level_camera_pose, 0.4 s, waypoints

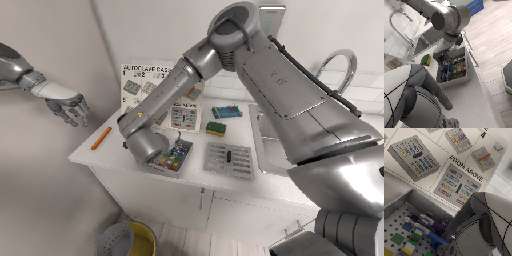R -88 463 403, 5 98 21, 35 -22 91, 2, tips 16 37 134, 17 63 135, 7 48 68, -11 47 60. L -395 318 391, 0 100 0, -100 0 -7, 7, tips 16 -34 134, 17 -67 135, 7 -47 80, -11 -43 71. Base. Head -18 41. Camera 491, 0 65 76, 100 0 0
R478616351505598521535478591002t500500500i500500500m500500500r500500500 L401579348500600500400500493007t500500500i500500500m500500500r500500500 B500500500 E500500

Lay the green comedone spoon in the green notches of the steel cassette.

R481606348505598521535478591003t500500499i500501500m500499505r500498506 L401579348500600500400500494007t501500499i500501500m500501499r500500499 E505499
